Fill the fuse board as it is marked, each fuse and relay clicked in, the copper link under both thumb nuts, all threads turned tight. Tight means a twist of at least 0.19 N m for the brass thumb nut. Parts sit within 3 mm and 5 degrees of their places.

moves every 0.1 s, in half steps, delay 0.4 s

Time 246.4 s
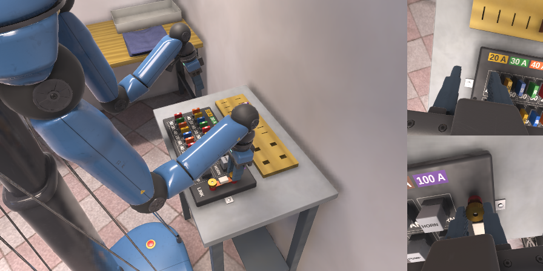C543 R512687401487599496526499404025e458642354 L484668502520598507534500406040e415643452

R500498500483608495500
R500498500485608495500
R500498500485608495500
R500498500485608497500
R500498500485610497500
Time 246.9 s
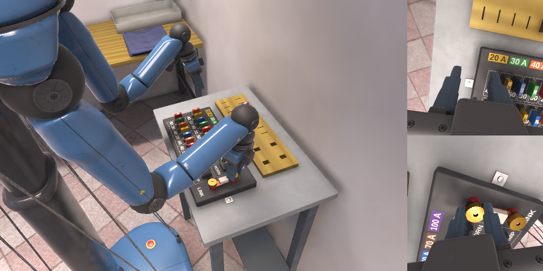C543 R512688401487599496431488429025e458642354 L484668502520598507534500406040e415643452

R500498500485608495500
R500498500487600494500
R500498500491562496500
R500500500496522499500
hold
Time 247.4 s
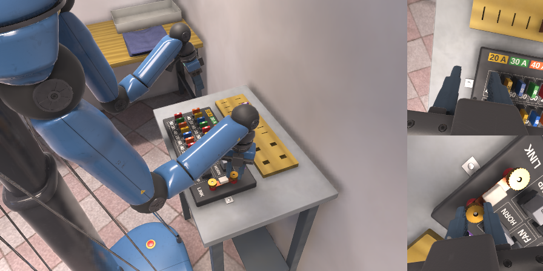C543 R512688401487599496404488525025e458642354 L484668502520598507534500406040e415643452

hold
R500500500500500500510
R500500500500500500507
hold
hold
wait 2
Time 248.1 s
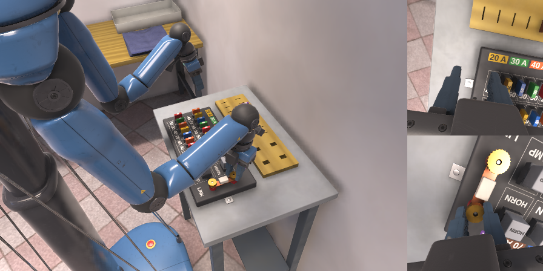C543 R512687401487599495420492560025e458642355 L484668502520598507534500406040e415643452

R500498500502492500500
R500498500506454501500
R498500500511414504500
R498500500513396506500
R500500500513392506500
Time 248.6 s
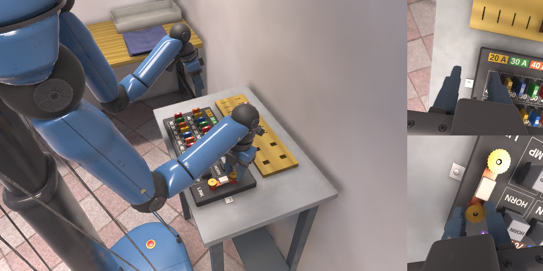C543 R512688401487599495420492560032e458642355 L484668502520598507534500406040e415643452

R500500500513392506500
R500500500515392505500
R500498498515392505500
R500498498513392506500
R500500500513392506500
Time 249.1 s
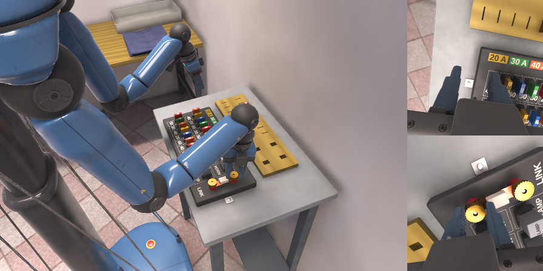C543 R512688401487599495404486477032e458642354 L484668502520598507534500406040e415643452

R500500500513392506500
R500500500513392506500
R500500500513392506500
R500498500515392505500
R500498500515392505500
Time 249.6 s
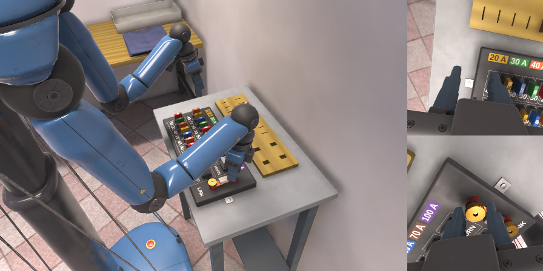C543 R512688401487599495471492405032e458642354 L484668502520598507534500406040e415643452

R500500500513392506500
R500500500513392506500
R500500500513392506500
R500500500513392506500
R500500500515392505500
